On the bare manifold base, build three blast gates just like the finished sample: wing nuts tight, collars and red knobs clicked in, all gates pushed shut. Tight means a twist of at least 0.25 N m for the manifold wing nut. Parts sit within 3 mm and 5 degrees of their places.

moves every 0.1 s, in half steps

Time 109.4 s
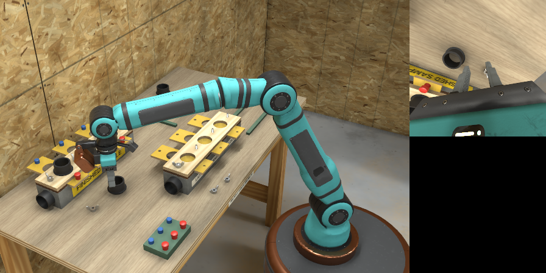C534 R419762573500600501521500402036

R410584462498460500500
R426568467500466500500
R447546475499476502500
R473522487
R489506495499494502500
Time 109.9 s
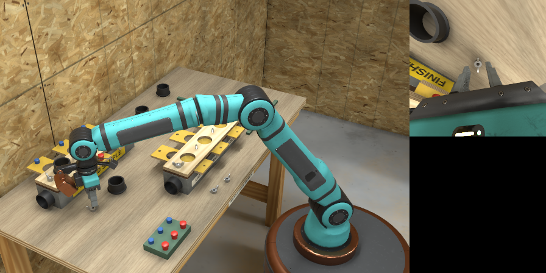C534 R404776566500600500542500409036

hold
hold
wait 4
R503496504
hold
hold
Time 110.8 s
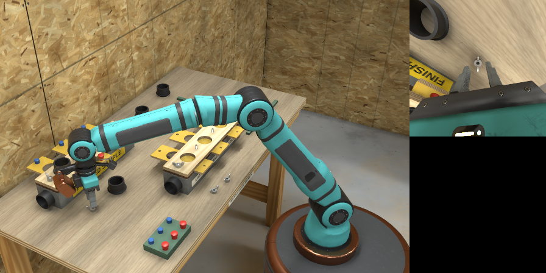C534 R404776566500600500543500410036

hold
hold
R503510499
R503526499
R503536499
R503536499
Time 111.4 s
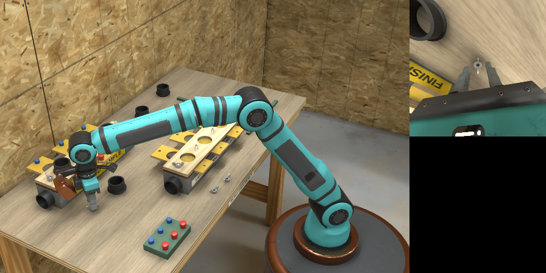C534 R404780566500600500543500410036

R502526501
R502516501
hold
hold
hold
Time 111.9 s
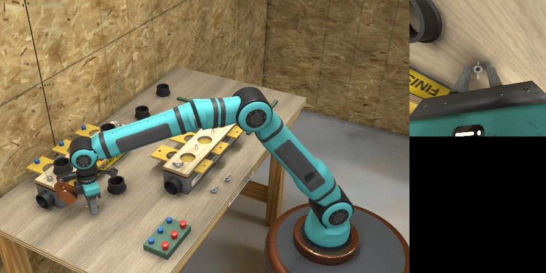C534 R404784566500600500543500410036

R502496501500500500464
hold
hold
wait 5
R505486503
R513474506
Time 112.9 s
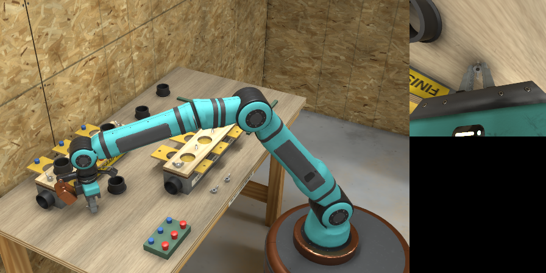C534 R404784566500600500543500410018

R529450518
R548430530
R566412543
R576404550
R584404556
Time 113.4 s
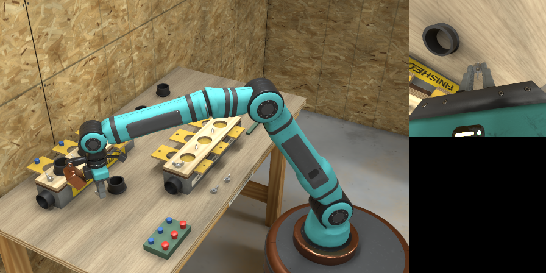C534 R413770572500600500543500410018

R588406557
R592414562
R598422564
R605442568
R611458573
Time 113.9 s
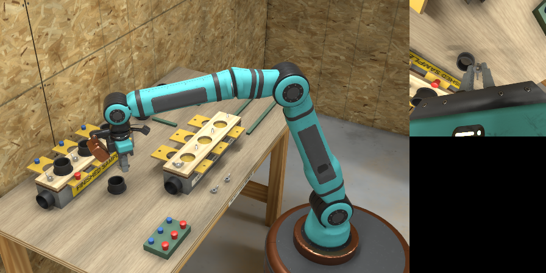C534 R433753585500600500543500410018

R615478575
R617488576
R616494577
R617496576
R618496578
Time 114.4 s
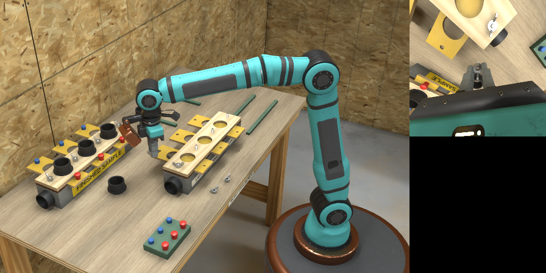C534 R457751601500600500543500410018

R619496577
R619496576
R615498575
R608500571
R594504563
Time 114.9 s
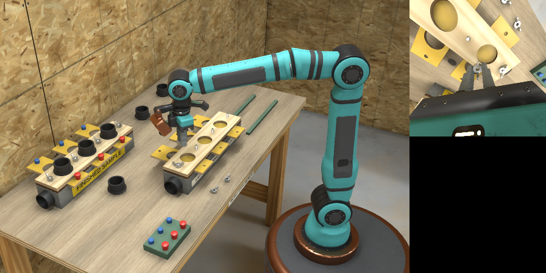C534 R481751617500600500543500410018

R572510548
R549516532
R527514517
hold
hold
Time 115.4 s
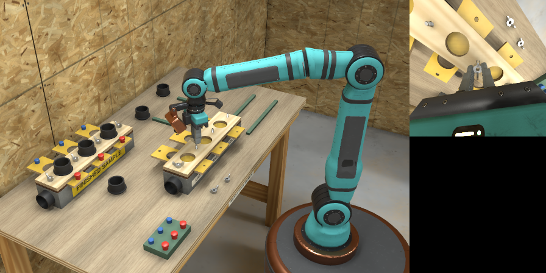C534 R491754624500600500543500410018

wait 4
R501498498
hold
hold
hold
R504506502
R504516502
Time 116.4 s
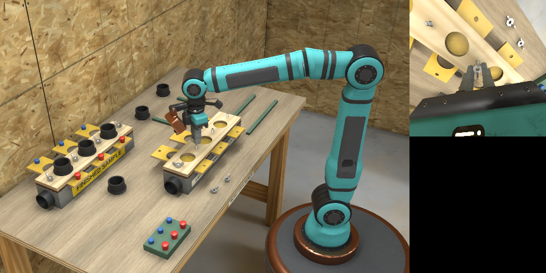C534 R491754624500600500543500410018

R504522502
R503522499
R503520499
R503518499
R502512501
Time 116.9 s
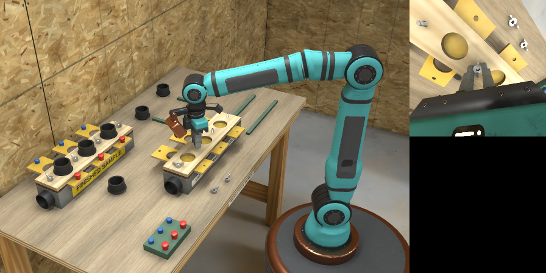C534 R491759624500600500543500410018

R502508501
hold
hold
R503504499500544500500
R503504499500578500526
R503504499500578500500
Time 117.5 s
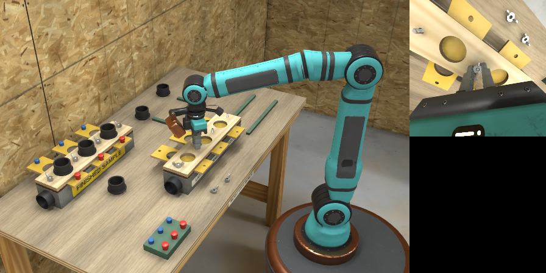C534 R491760624500600500526500403026

R502502501500546500500
hold
R498496502
R481496511500502500500
R463494524
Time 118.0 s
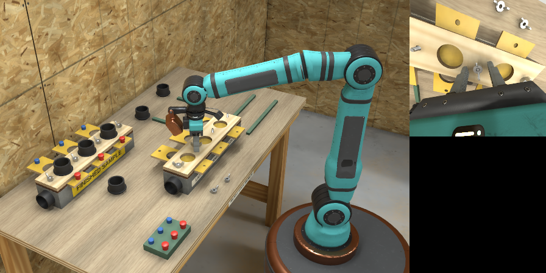C534 R490760624500600500506500400044

R462496544500504500500
R481496557500504502500
R525498557500506502500
R564496542
R578496510500504500500
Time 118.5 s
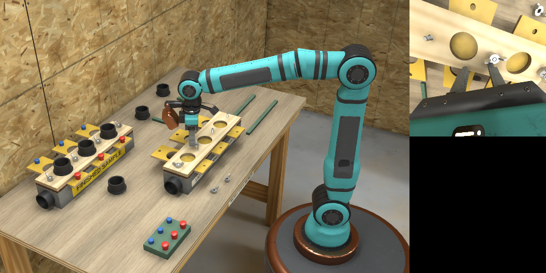C534 R488761634499600500502500400043

R574494473500502498500
R533496448500504498500
R494498444
R456500458500504500500
R432500480500504500500
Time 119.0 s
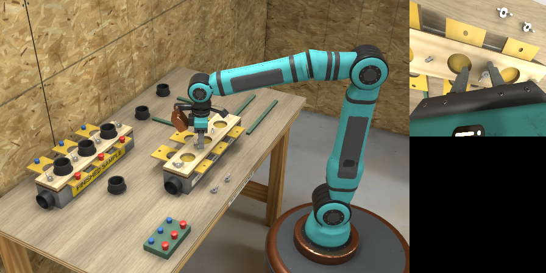C534 R494760627500600500499500400043

R432498513500506500500
R451498537
R485498554500506500500
R520498555
R554496540500506502500
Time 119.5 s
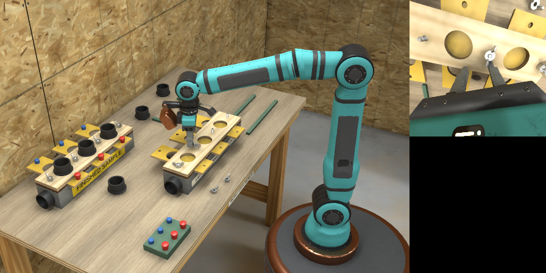C534 R486760632501600500496500400044

R575496517
R573496484500504502500
R556496460500504500500
R520498444
R486498445500504498500
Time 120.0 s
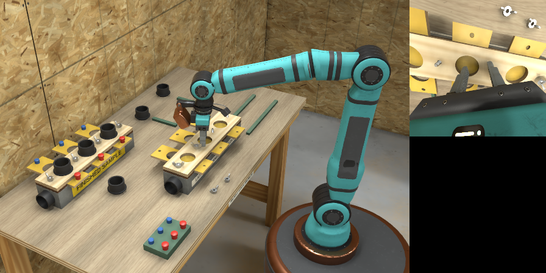C534 R497760630499600500492500400043

R453500462500504498500
R431500486500506500500
R433498518
R454498543498504500500
R490496555498504500500
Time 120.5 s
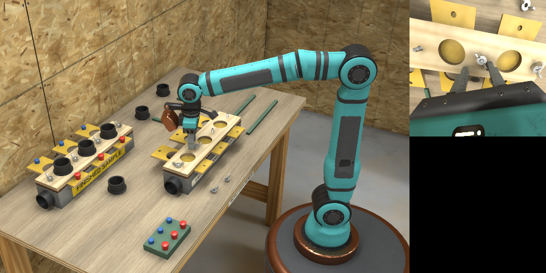C534 R486760628500600500489500401044

R522498554500506500500
R557496536
R576496510502506502500
R574498480
R552498456500504500500
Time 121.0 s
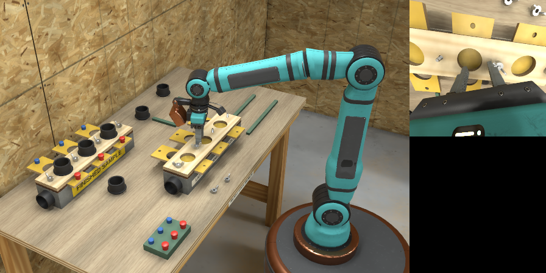C534 R495760634500600500485500401044

R513498443500504500500
R481498446
R450498466500504500500
R431498488498504500500
R441500502
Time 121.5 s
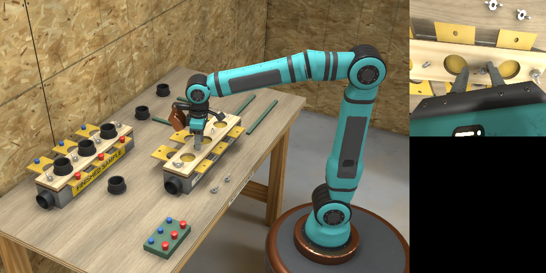C534 R492760626500600501482501402044

R466500504
R492496501500502500500
hold
hold
hold
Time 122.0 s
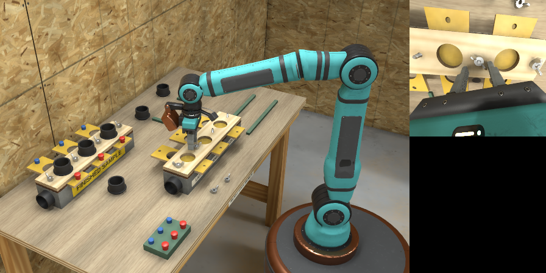C534 R487760626500600500481500402044

R494498522
R490498543
R503498556
R525498554
R557498532
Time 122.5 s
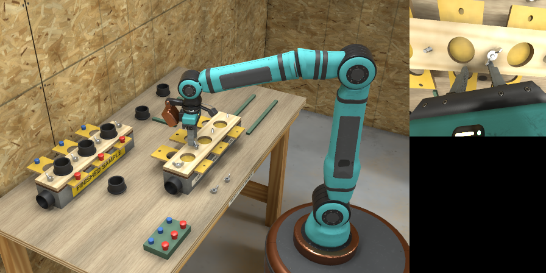C534 R488760634500600500481500402044

R575498506
R571498476
R548496456
R511496445
R479498447
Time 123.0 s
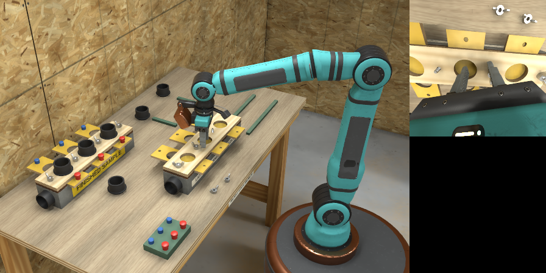C534 R498760628500600500481500402043

R455498466
R442498485
R460500492
R487502488498500500460
R507502486500500500460
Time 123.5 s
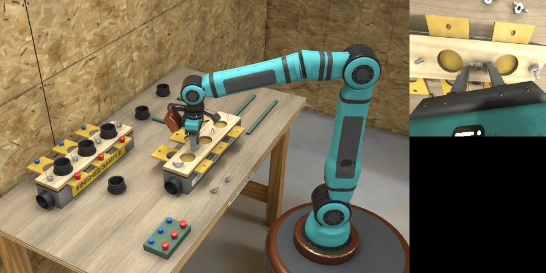C534 R490761624500600500481500402032

R511498492500500502460
R505498497500500500479
R504498499500504500500
R504498499500530500500
R504498499500562500500
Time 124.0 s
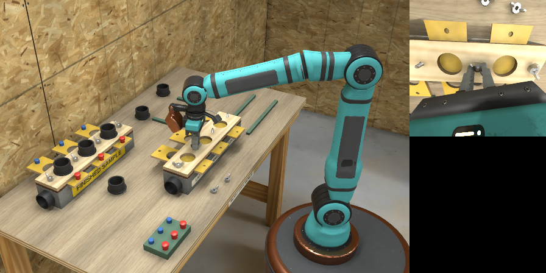C534 R490761624500600501473501404018

R504498499498592500500
R504498499497602499500
R504498498497578499500
R503498498499544498500
R503498497500518500500
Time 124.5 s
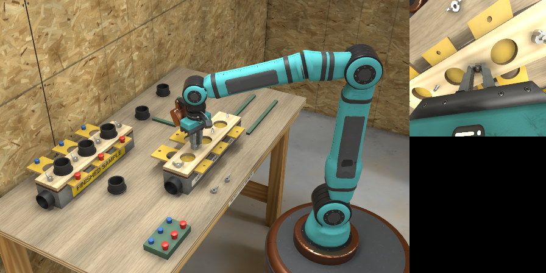C534 R491761624500600500429500430019

hold
hold
hold
R501498499500502500527
hold
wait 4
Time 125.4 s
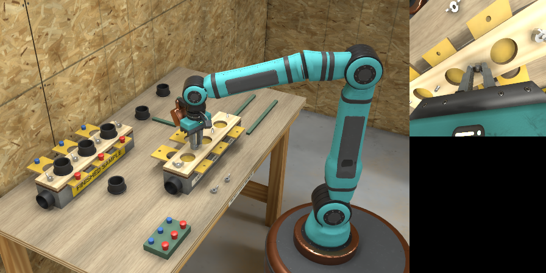C534 R491761624500600500428500431031

R503498500
hold
R503492500
R503482500
R504466496500494500500
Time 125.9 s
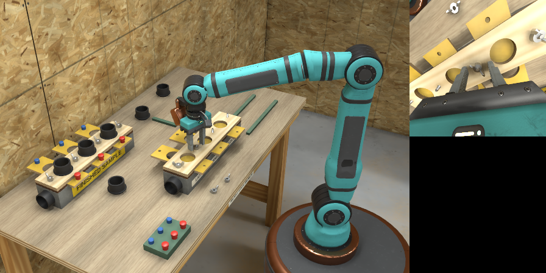C534 R491759623500600500427500431046

R508448488500484500500
R515442473500466500500
R523452458500444500500
R530468441500422500500
R536484425498404501500
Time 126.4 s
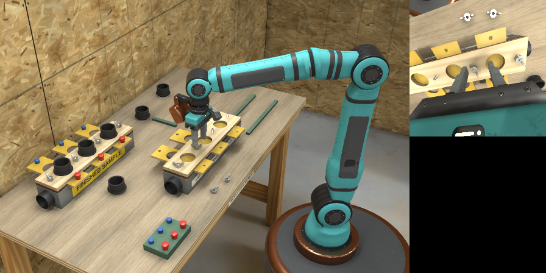C534 R494750616500600501456501410046

R539494417498392501483
R543500414498388501500
R543512412500386500500
R543532413500390500500
R539558422498398500500
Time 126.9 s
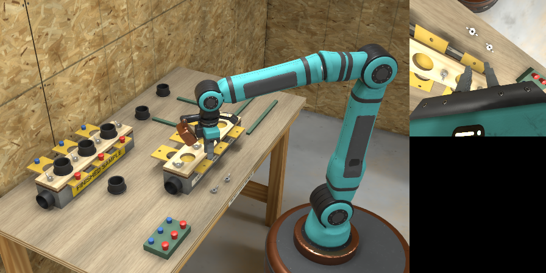C534 R503753598499600501535501406029

R533582434498414499500
R524594452498436499500
R517598468498460499500
R510584483498478499500
R506562492
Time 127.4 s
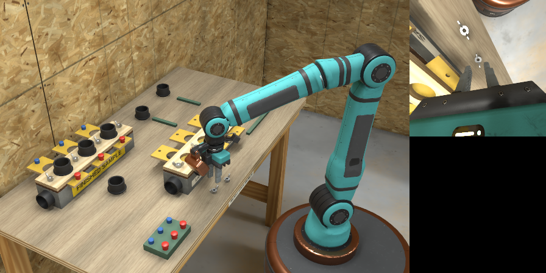C534 R507772589500600500567500426029

R504536498
hold
R501504501
hold
hold
hold
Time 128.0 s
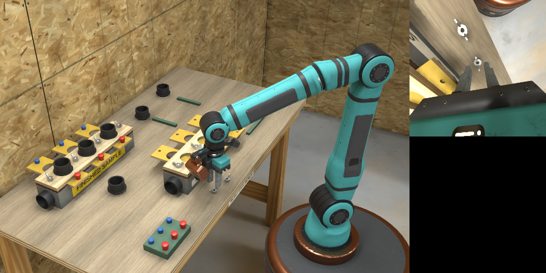C534 R507775589500600500568500427029

R501514501499498501500
R500528500
R500540500500498500500
R501538499
R503528500
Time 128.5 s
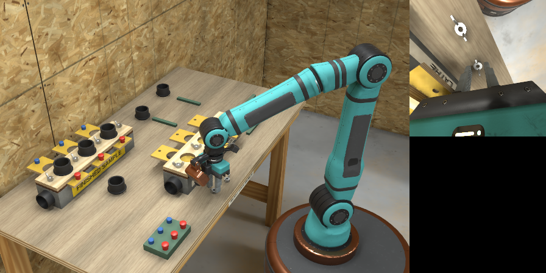C534 R506782589500600500569500427029

R503516500
hold
hold
hold
R501498501500500500471
hold
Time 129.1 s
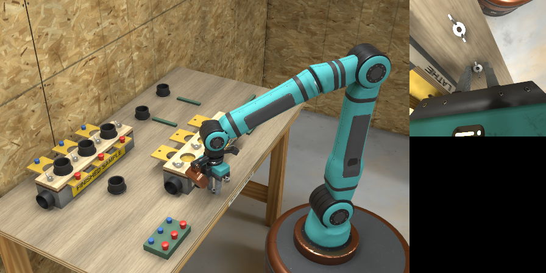C534 R506783589500600500569500427020

hold
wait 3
R503488500
R503476500
R503454500
R501434501
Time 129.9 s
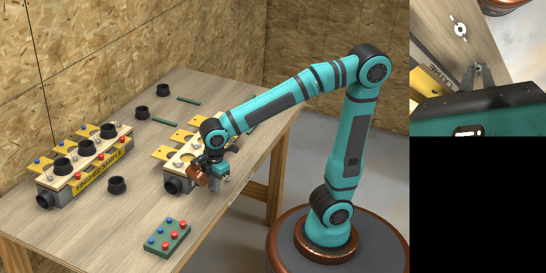C534 R506781589500600500569500427019

R503412508
R503396517
R503390538
R502392559
R500408585
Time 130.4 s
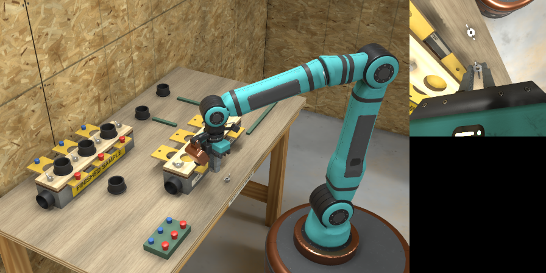C534 R506760594500600500569500427019

R502426603
R501452619
R501470627
R501486630
R501494633
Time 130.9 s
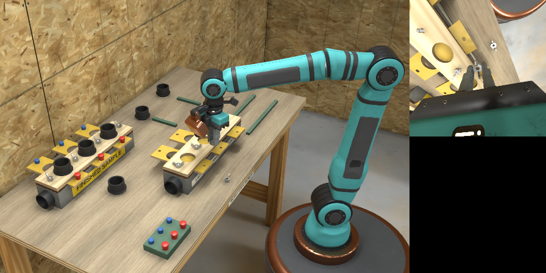C534 R506750618501600499569499427019

R501498633501502501500
R501500633
R501504622
R500510606
R500518579
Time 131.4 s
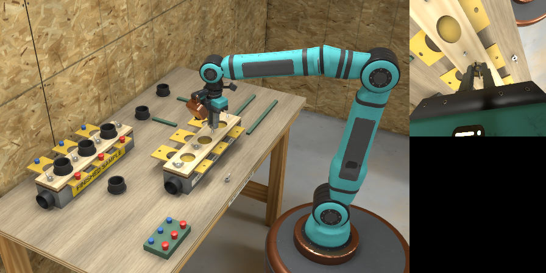C534 R506750644500600499568499427019

R502522554
R503518530
hold
hold
hold
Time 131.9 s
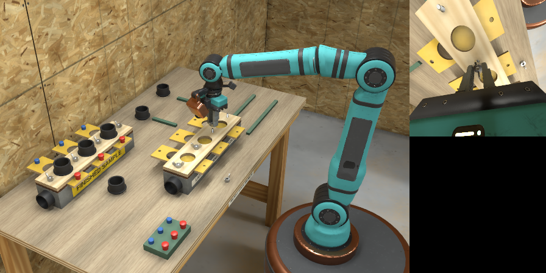C534 R506754651500600500568500427019

hold
R501506499
R500514500501500499500
R500520500
R500522500
R501520499
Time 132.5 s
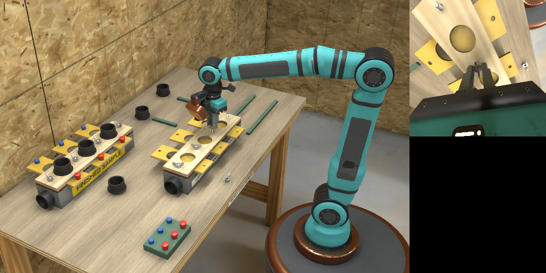C534 R506757651501600500568500427019

R503518500
R503514500
R503508500
hold
hold
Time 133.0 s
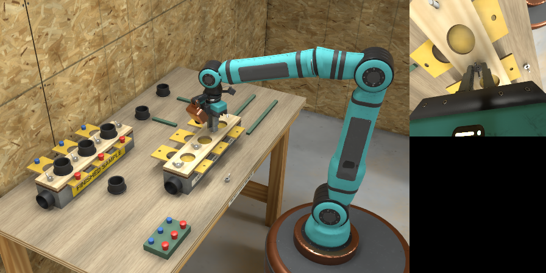C534 R506759651501600500568499427019

R501502501500544500500
R501502501500578500525
R502502501500578500500
hold
hold
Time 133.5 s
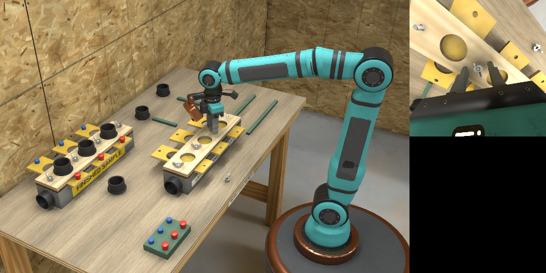C534 R506760651501600500536499407044

R498496499
R480498503
R460500510501500503500
R451500528
R463498546
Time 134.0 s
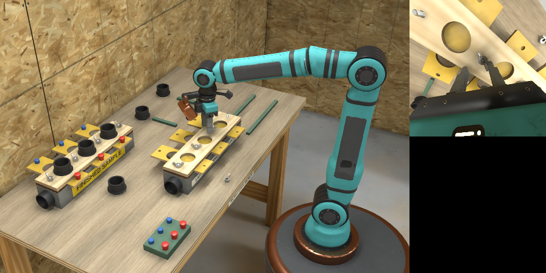C534 R500760654500600500536500407044

R505498560
R544498559
R571498533
R576496496
R549496461
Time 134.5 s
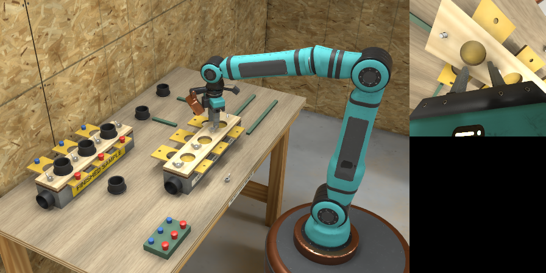C534 R508760661499600500535500406043

R515498444
R474500443
R444498456
R431498485
R437498513
